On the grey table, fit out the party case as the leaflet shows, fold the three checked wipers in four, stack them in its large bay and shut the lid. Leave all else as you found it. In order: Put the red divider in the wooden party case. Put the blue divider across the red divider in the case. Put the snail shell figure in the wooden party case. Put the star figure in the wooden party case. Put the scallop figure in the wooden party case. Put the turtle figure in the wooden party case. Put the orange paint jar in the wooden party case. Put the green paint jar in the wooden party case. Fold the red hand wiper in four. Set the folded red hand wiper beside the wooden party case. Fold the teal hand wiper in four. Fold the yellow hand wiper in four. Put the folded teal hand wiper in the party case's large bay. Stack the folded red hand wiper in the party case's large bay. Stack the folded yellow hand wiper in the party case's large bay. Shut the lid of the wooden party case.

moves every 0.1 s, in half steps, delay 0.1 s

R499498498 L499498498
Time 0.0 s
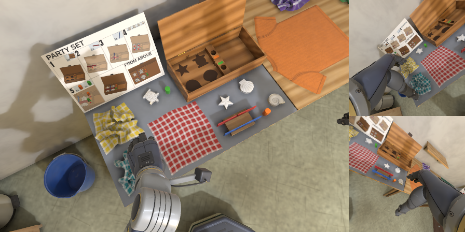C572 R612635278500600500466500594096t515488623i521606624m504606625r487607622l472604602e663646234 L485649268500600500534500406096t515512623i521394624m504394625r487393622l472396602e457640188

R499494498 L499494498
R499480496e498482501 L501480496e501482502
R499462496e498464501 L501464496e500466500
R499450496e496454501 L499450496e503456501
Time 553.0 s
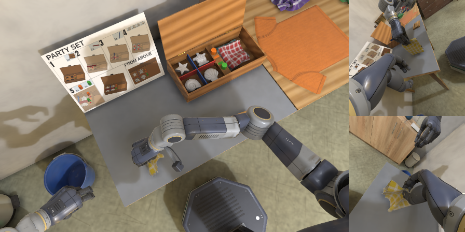C572 R473702275499600499408499460000t516541622i523557624m506556623r490543556l478542551e568676302 L423692239509599510431514429029t514475624i524431625m507431625r490460566l479461559e450671169

R548470539500512500500
R551474540498512501500
R551478542499514503500
R554478544501514502500
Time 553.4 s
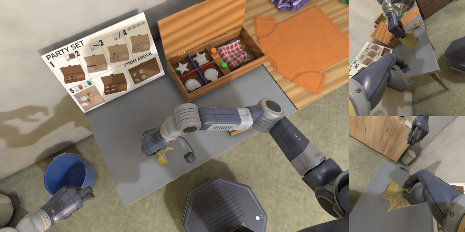C572 R484694284497600499405497469000t516541622i523557624m506556623r490543556l478542551e580676310 L423692239509599510431514429029t514475624i524431625m507431625r490460566l479461559e450671169

R554478544500512500500
R551478542500512500500e546496519
R551480542500514500500e548494518
R552480544500514500500
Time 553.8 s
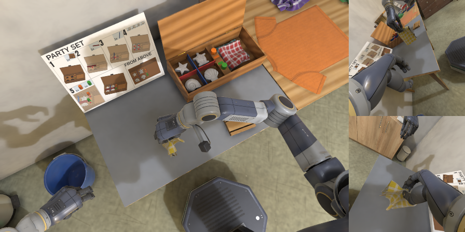C572 R493690293496600499403496477000t516541622i523557624m506556623r490543556l478542551e587676313 L423692239509599510431514429029t514475624i524431625m507431625r490460566l479461559e450671169

R552478544501514502500
R551478542499514503500
R551480542498512501500
R554486544500514500500
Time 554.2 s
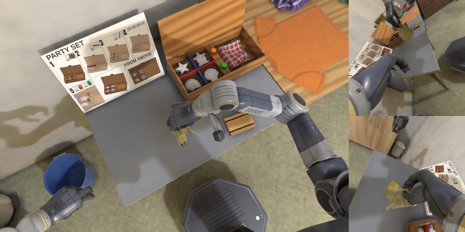C572 R504686303495600499401495488000t516541622i523557624m506556623r490543556l478542551e598676316 L423692239509599510431514429029t514475624i524431625m507431625r490460566l479461559e450671169

R554488546500516500500e546496506
R554490546500516500500
R554492546500516500500
R554492544500516500500
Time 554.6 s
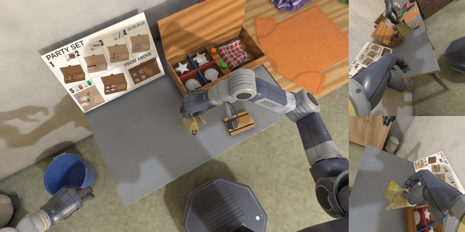C572 R515683313495600500400495499000t516541622i523557624m506556623r490543556l478542551e608676317 L423692239509599510431514429029t514475624i524431625m507431625r490460566l479461559e450671169

R552492544499516498500
R553492546501516497500
R552492544502516499500
R548492539500514500500e539498496
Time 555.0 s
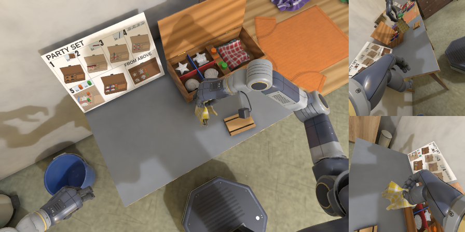C572 R526682323495600500401495512000t516541622i523557624m506556623r490543556l478542551e617677316 L423692239509599510431514429029t514475624i524431625m507431625r490460566l479461559e450671169

R543494535500512500500
R534494527500510500500
R523496518500506500500
R511498509
